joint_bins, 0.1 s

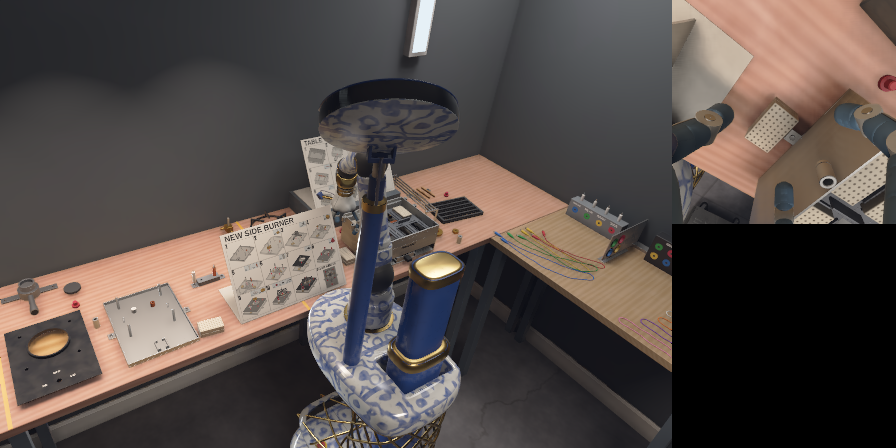R joints 2 13 -21 115 7 53 55, 422 -127 122, 0 2 -100, 16 -99 -2, 91, tips 0 -53 147, 46 27 147, -46 27 147. Torso joints 510. Base. Camera -814 814 1202, 66 -49 -57, -55 -83 8

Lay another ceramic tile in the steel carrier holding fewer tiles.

129 129 129 131 128 125 123 163 128 128 128 128 128 128 128 128 128 128 128 128 128
